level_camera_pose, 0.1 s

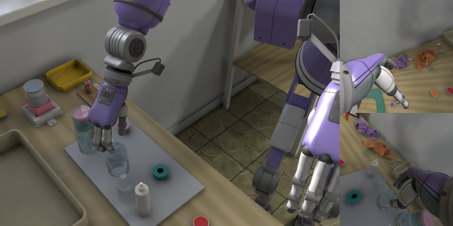R -131 643 567, 0 100 0, -45 0 -89, 40, tips 15 19 124, 24 74 126, 6 74 125, -10 40 66. L 191 423 308, 0 100 0, 45 0 89, 96, tips 15 12 123, 21 -106 124, 4 -106 125, -13 -107 122. Base. Camera 769, 0 70 71, 100 0 0
R467661392500600500455500411040t500500500i500500500m500500500r500500500 L548606327500600500545500589096t500500500i500500500m500500500r500500500 B500500500

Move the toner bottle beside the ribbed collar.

R467662392
